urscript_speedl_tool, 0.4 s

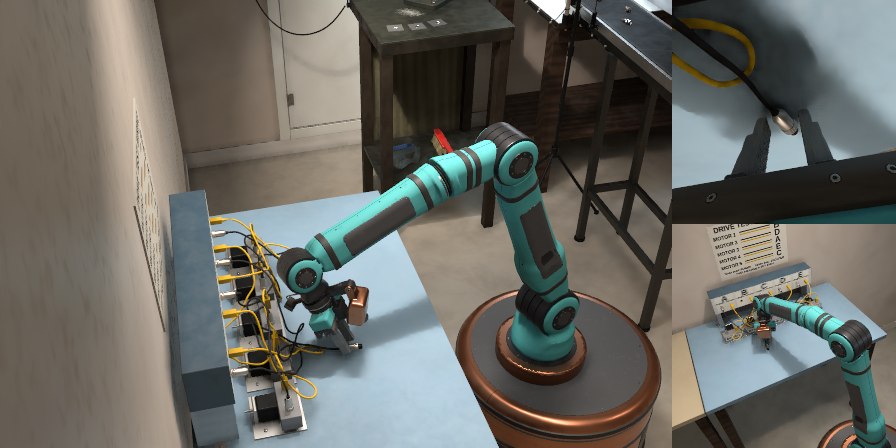R -28 1260 1259, 43 90 -9, 19 0 98, 31. Base. Camera 1283, -2 59 81, 100 4 0

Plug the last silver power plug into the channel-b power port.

speedl(in_tool([0.000, 0.000, 0.006, 0.00, 0.00, 0.00]), a=5)
rq_move(254)
set_base([0.000, 0.000, 0.000])
